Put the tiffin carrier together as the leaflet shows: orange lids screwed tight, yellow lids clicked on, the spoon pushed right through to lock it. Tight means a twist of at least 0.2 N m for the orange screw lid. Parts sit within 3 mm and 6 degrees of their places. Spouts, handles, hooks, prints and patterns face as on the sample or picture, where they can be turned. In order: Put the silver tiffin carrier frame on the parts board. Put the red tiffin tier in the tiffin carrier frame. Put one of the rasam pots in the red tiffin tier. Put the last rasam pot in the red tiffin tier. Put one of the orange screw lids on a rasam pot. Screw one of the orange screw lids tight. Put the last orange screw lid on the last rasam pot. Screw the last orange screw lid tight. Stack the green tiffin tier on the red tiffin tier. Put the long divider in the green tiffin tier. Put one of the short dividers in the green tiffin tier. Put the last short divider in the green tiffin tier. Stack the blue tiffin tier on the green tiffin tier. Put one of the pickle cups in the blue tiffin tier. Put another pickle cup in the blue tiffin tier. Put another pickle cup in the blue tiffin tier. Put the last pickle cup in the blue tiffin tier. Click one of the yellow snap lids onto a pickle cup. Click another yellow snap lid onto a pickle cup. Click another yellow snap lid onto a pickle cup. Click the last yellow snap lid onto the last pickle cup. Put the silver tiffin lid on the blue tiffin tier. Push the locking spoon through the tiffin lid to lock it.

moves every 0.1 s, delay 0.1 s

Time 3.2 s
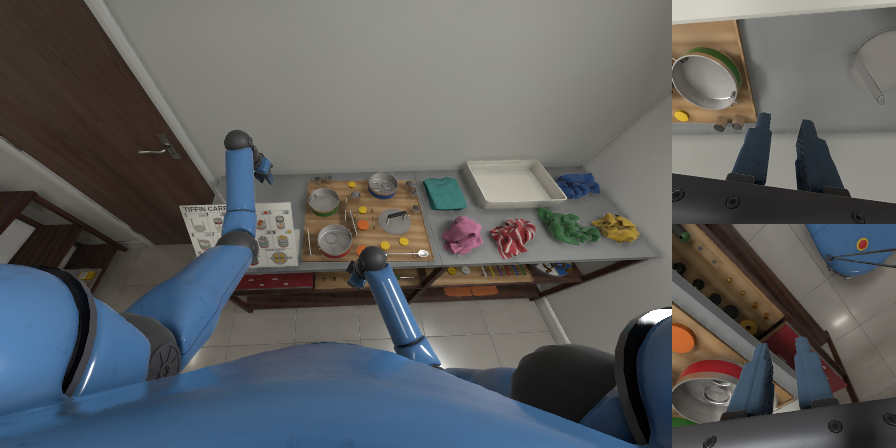C556 R518702321484598508454500411024e558654244 L434663408506596529402500521026e442626315

B524488519
B527486522
B529485524
B531484525
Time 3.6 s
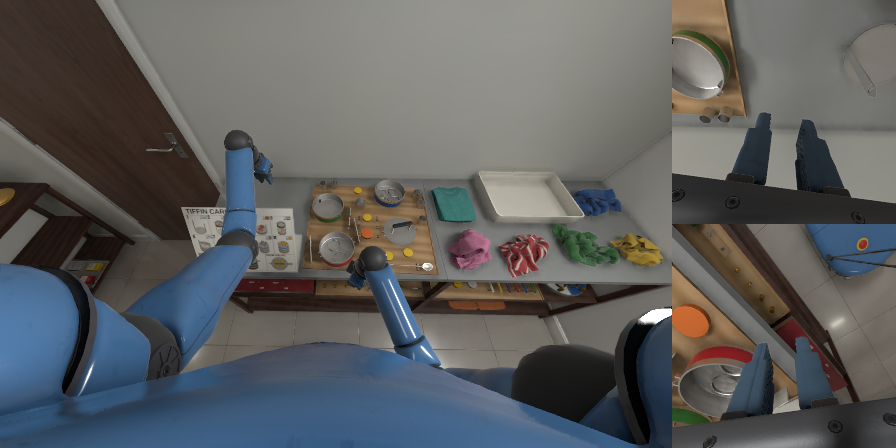C556 R518702321484598508454500411024e557654243 L434663407506596529402500521026e441626314

B533484526
B534483527
B533483528
B532484527
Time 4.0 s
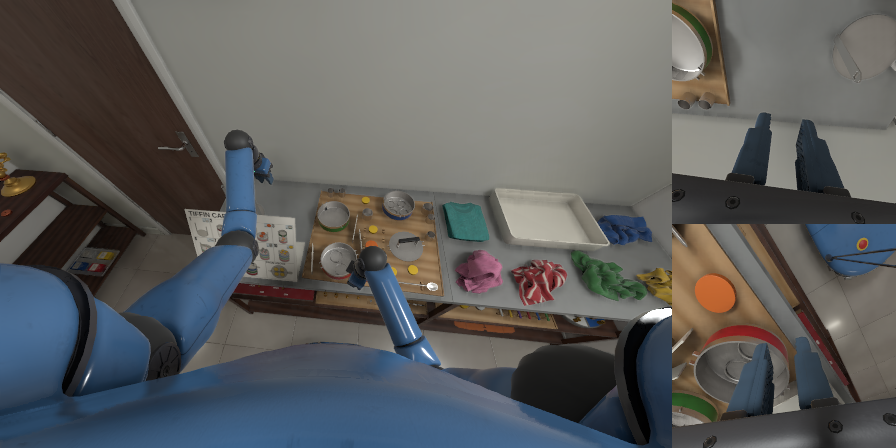C556 R518702321484598508454500411024e556654240 L434663407506596529402500521026e441626313

B531485526
B529485524
B526486521
B523489518
